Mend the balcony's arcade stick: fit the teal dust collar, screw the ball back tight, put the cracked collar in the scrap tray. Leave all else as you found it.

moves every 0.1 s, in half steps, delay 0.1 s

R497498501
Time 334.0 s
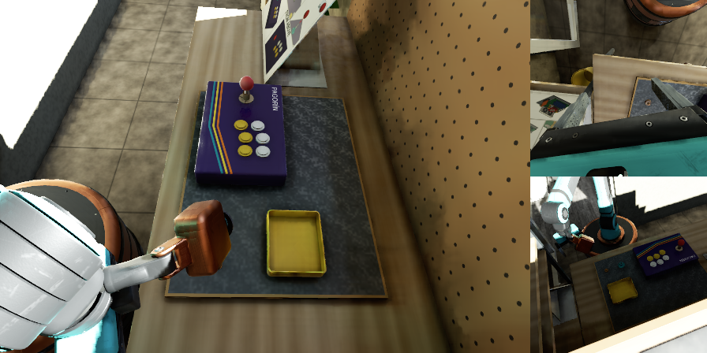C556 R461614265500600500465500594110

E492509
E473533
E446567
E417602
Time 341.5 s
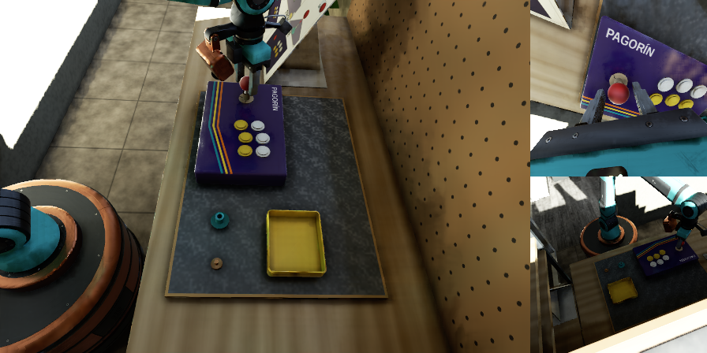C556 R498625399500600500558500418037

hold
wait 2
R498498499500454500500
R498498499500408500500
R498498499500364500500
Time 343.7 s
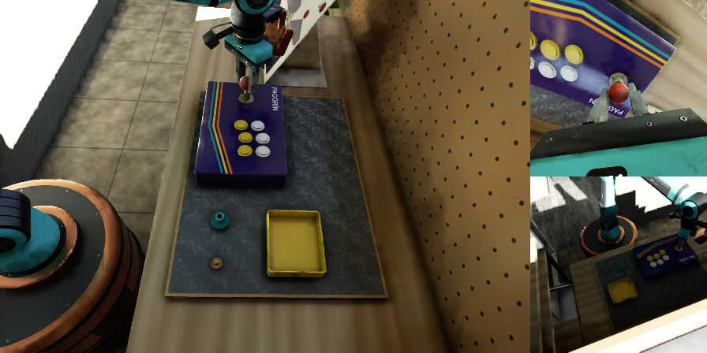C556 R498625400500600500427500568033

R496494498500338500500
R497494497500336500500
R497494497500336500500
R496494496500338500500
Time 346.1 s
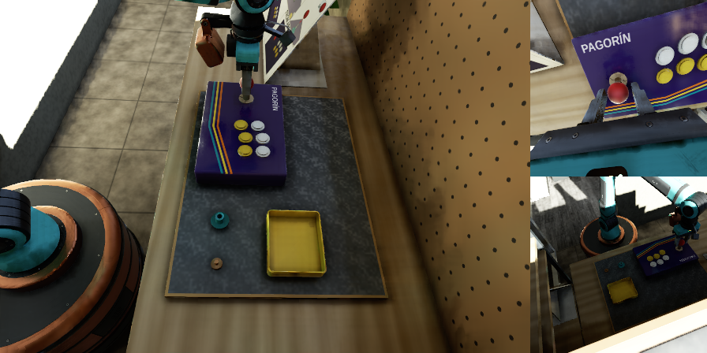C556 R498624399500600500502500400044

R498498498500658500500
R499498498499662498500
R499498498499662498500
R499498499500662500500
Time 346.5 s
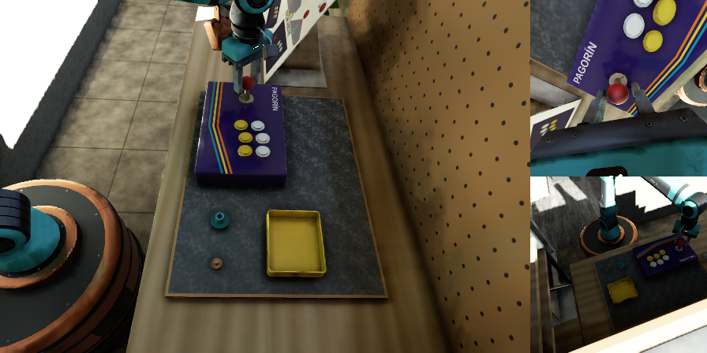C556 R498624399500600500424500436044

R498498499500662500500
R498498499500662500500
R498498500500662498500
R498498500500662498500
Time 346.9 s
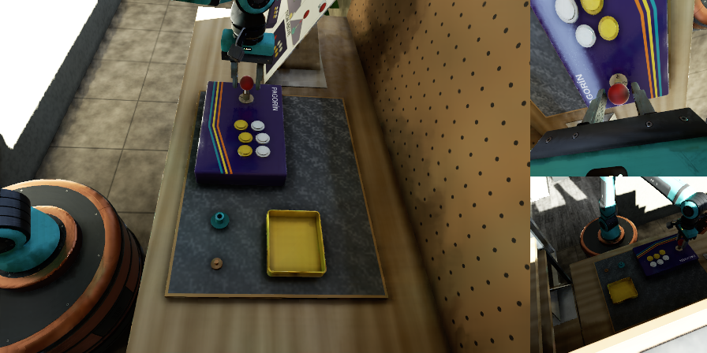C556 R498624399500600500400500503044

R498498500500662498500
R498498501500662500500
R500498500500662500500
R498498499500662500500
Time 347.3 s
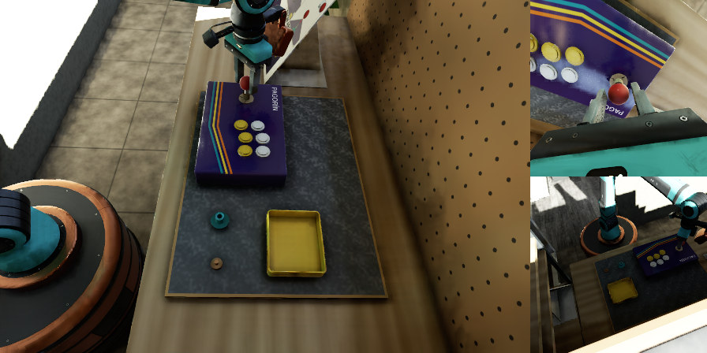C556 R498624399500600500444500583044

R498498499500662500500
R498498499499662498500
R498500500498662498500
R498500498500662498500
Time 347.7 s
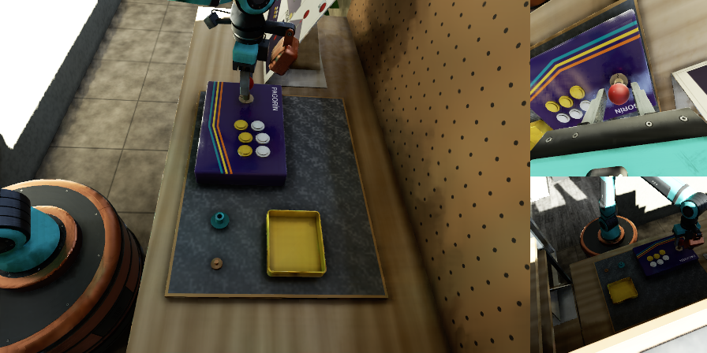C556 R498624399500600500523500597044

R497500499500662500500
R499498498500662500500
R500498500500662500500
R500498500500662500500
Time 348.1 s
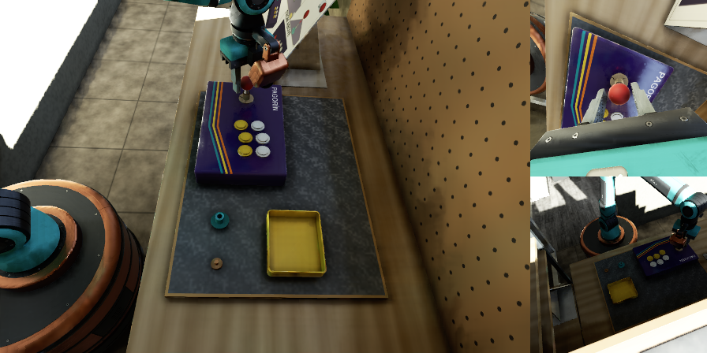C556 R498625399500600500588500548044

R498498499500662500500
R498498500500662500500
R498498500500662500500
R500498500500656500500
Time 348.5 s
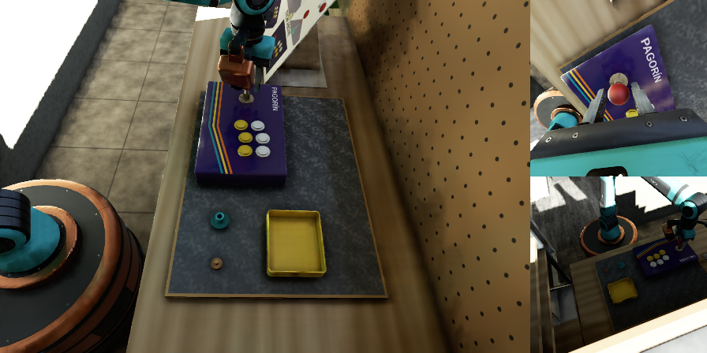C556 R498625399500600500597500477044

R500498500500616500500
R499498498500570500500
hold
R498498499500510500480
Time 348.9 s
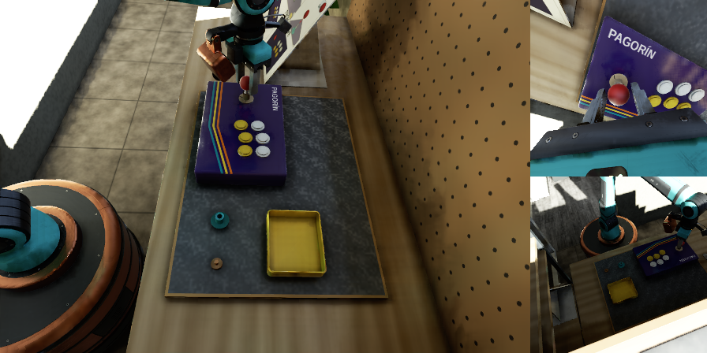C556 R498625399500600500560500420044

hold
hold
hold
R498498499500492500500
R498498499500454500500
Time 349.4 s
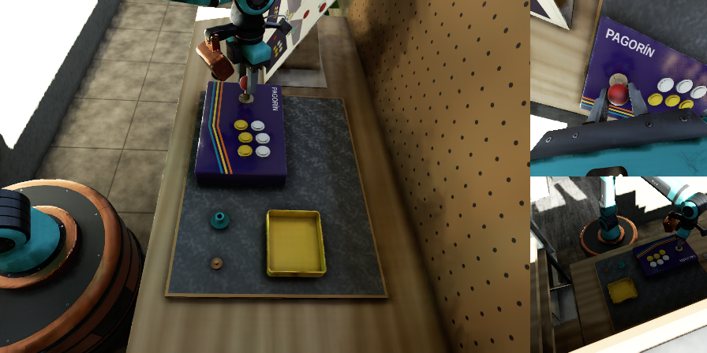C556 R498625399500600500558500418033

R498496499500408500500
R498496499500370500500
R499496499500350500500
R497496500500342500500
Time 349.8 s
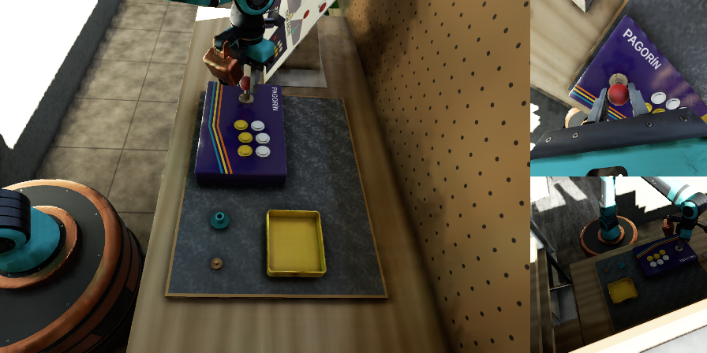C556 R498625399500600500587500450033

R497496499500340500500
R498496498500338500500
R498496500500338500500
R498496500500338500500
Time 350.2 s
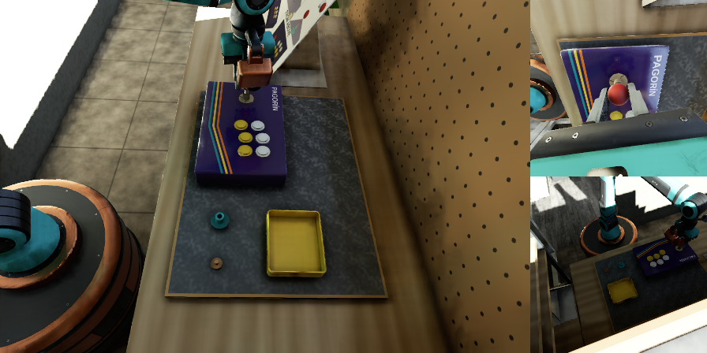C556 R498625399500600500595500530033

R498496499499338502500
R498496499499338502500
R497496500500338500500
R497496499500338500500
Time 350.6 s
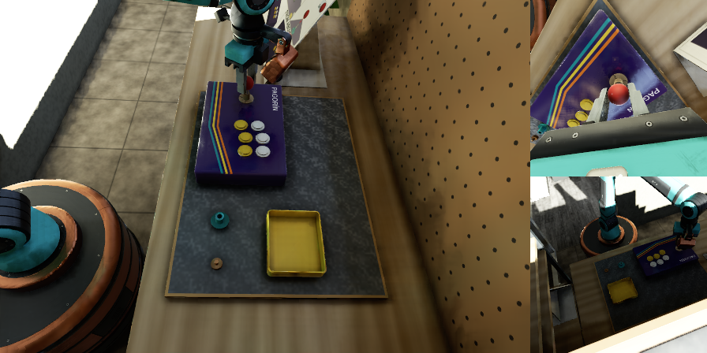C556 R498625399500600500542500591033

R497496499500336500500
R498494498498336500500
R498494498498336500500
R498494499500338500500
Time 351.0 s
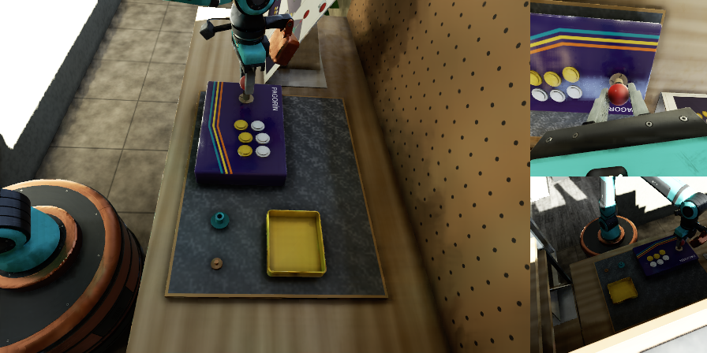C556 R498625399500600500460500592033

R498494499500338500500
R499494499500338500500
R499494498500338500500
R497494499500338500500
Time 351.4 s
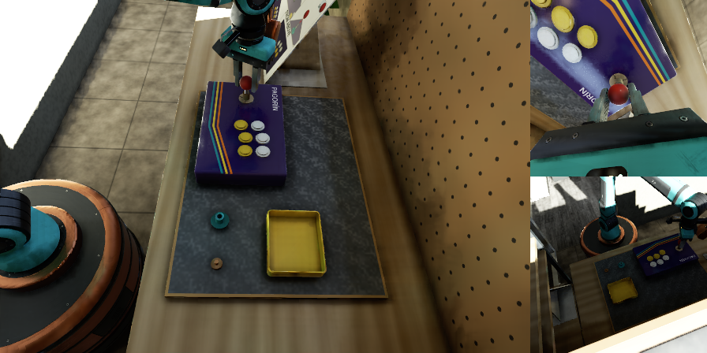C556 R498625399500600500405500532033

R498494498500338500500
R498494498500338500500
R498494498500338500500
R498494499500338500500
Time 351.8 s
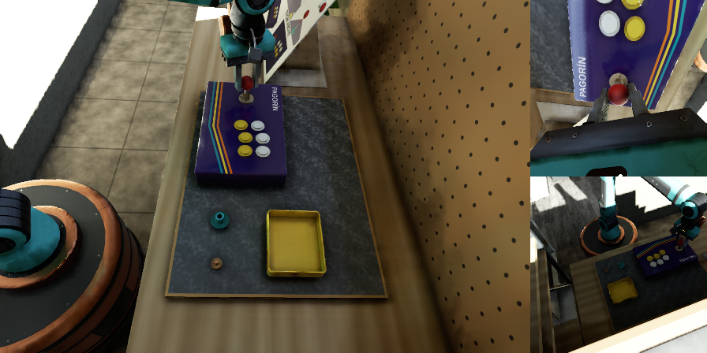C556 R498625399500600500413500451033

R498494499500338500500
R499494499500338500500
R499494498500344500500
R497494499500384500500
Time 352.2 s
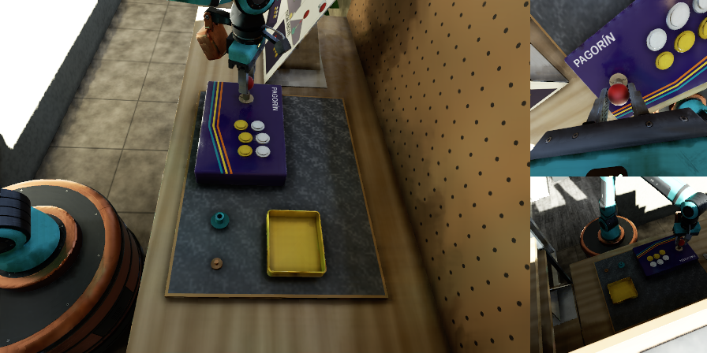C556 R498625399500600500478500403033

R498494498500430500500
hold
hold
R498494500500496500500
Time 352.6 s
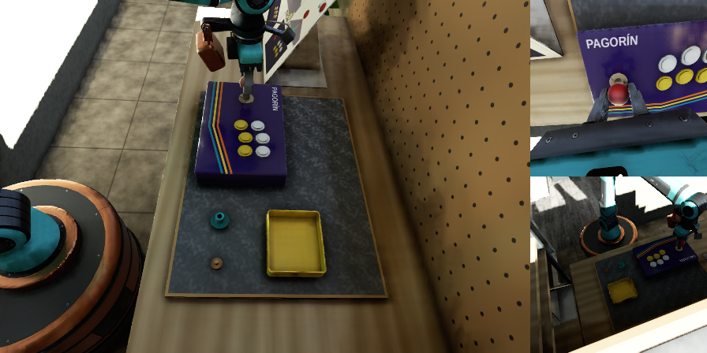C556 R498625399500600500517500402033

hold
hold
R498494500500500500514
R498494500500500500511
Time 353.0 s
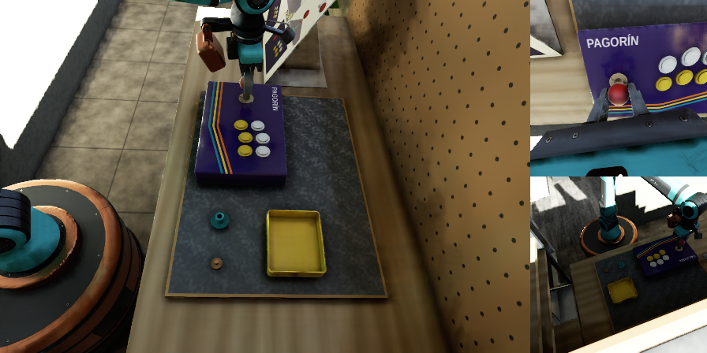C556 R498625399500600500518500402033

hold
hold
R498498498500508500500
R498498498500546500500
R498498498500592500500
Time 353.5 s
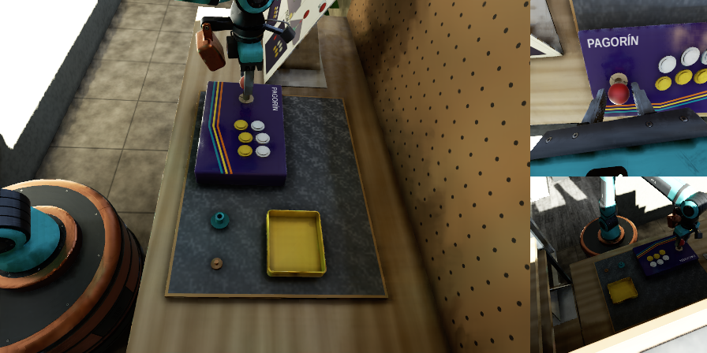C556 R498624399500600500518500402044

R498498500500630500500
R500498500500650500500
R498498500500658498500
R497498499501662497500
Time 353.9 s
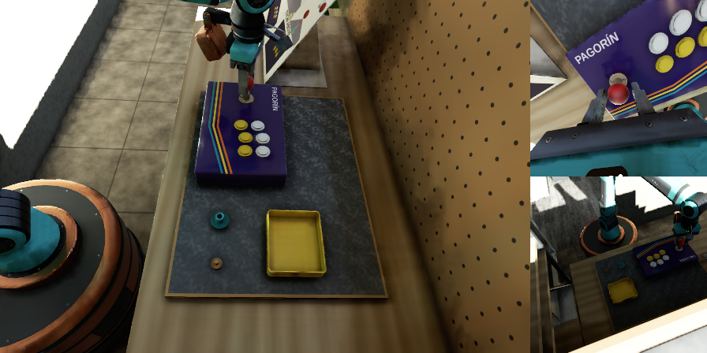C556 R498624399500600500466499406044

R497498499502662499500
R499498499501662499500
R498498499500662500500
R498498499500662500500
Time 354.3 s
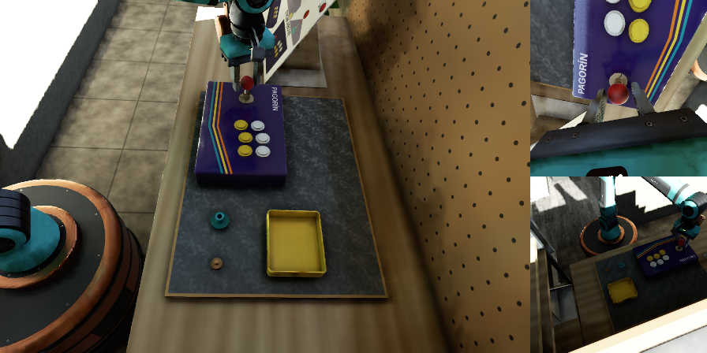C556 R498624399500600500407500462044

R498498500500662500500
R498498498500662498500
R500498498500662498500
R499498498499662498500
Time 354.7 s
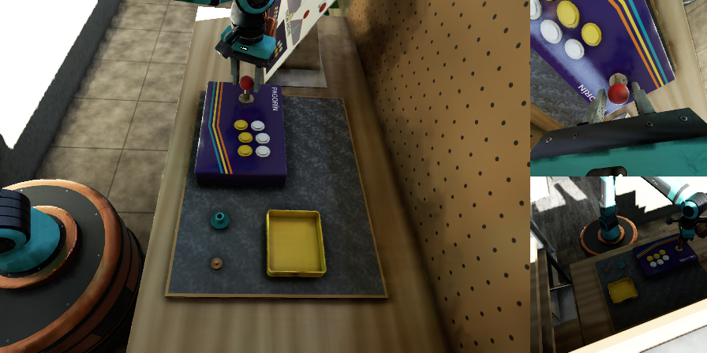C556 R498624399500600500410500543044

R499498498500662500500
R497498500500662500500
R498498499500662500500
R498498499501662498500
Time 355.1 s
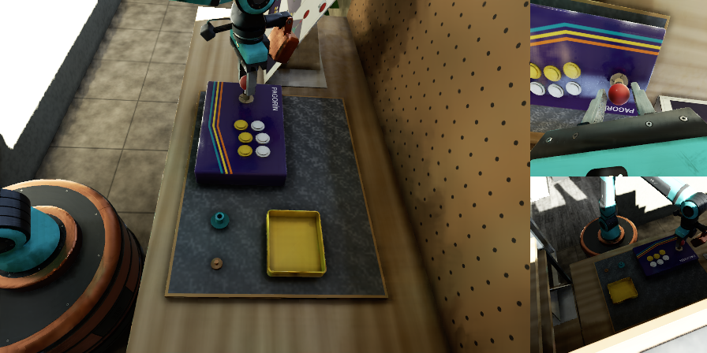C556 R498624399500600500472500596044

R498498500500662498500
R498498500500662498500
R498498501500662500500
R500498500500662500500
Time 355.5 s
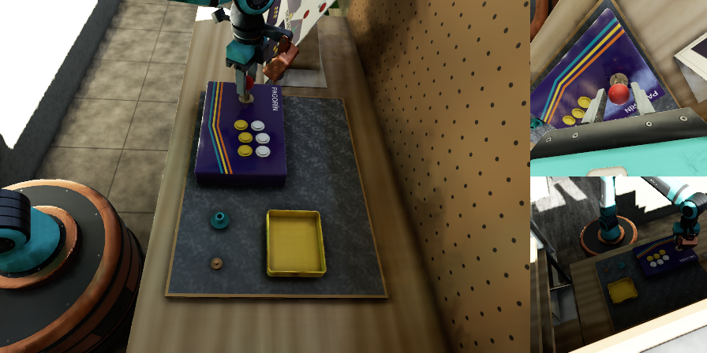C556 R498624399500600500552500585044

R499498499500662500500
R498498499500664500500
R498498499500664500500
R498498500500662500500
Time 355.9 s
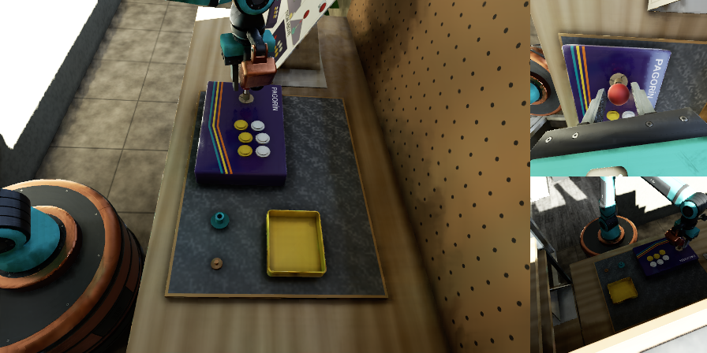C556 R498625399500600500598500518044

R500498500500662500500
R500498500500654500500
R499496498501616502500
R499496498501570502500
